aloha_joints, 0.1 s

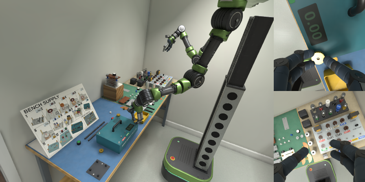R joints 17 12 128 48 -110 110, 534 -266 1243, 37 -4 -93, -26 -96 -6, 42, tips 0 -30 145, 12 29 147, -12 29 146. L joints 49 13 69 39 -73 97, 438 536 898, -1 1 -100, 91 -41 -1, 16, tips 0 16 145, 12 -18 146, -12 -15 146. Torso joints 828. Base. Camera 111 1299 1556, 36 -81 -46, -89 -45 9
[0.861, 0.219, 1.201, 0.689, -1.272, 1.691, 0.12, 0.000, 0.016, 0.145, 0.012, -0.018, 0.146, -0.012, -0.015, 0.146, 0.291, 0.208, 2.227, 0.831, -1.917, 1.918, 0.33, 0.000, -0.030, 0.145, 0.012, 0.029, 0.147, -0.012, 0.029, 0.146, 0.828, 0.000, 0.000, 0.000]

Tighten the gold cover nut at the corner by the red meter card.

[0.860, 0.365, 0.989, 0.641, -1.630, 1.156, 0.01, 0.000, 0.007, 0.142, 0.012, -0.013, 0.144, -0.012, -0.010, 0.144, 0.290, 0.209, 2.226, 0.830, -1.917, 1.919, 0.33, 0.000, -0.030, 0.145, 0.012, 0.029, 0.147, -0.012, 0.029, 0.146, 0.828, 0.000, 0.000, 0.000]
